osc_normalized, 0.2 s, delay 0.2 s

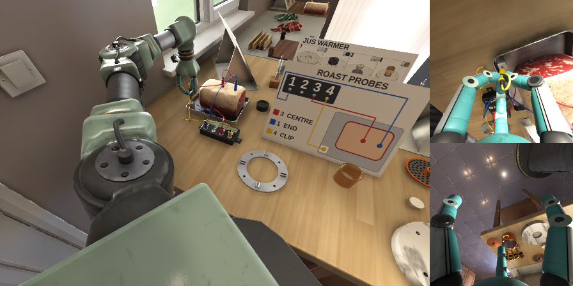R 334 -429 1123, 0 0 -100, 42 91 0, 142, tips 0 -82 147, 71 41 147, -71 41 147. L 367 720 964, 0 1 -100, 76 65 0, 5, tips 0 12 145, 8 -6 144, -8 -6 144. Base. Head 57 48. Camera 67 67 1423, 37 56 -75, 83 -55 0

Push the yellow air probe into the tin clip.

[0.000, -0.002, -0.001, 0.000, 0.000, 0.000, -1.00, 0.000, 0.000, 0.000, 0.000, 0.000, 0.000, 0.000, 0.000, 0.000, -0.001, -0.007, -0.031, 0.000, 0.000, 0.000, 0.64, 0.000, 0.000, 0.000, 0.000, 0.000, 0.000, 0.000, 0.000, 0.000, 0.000, 0.000, 0.000, 0.000, 0.000]
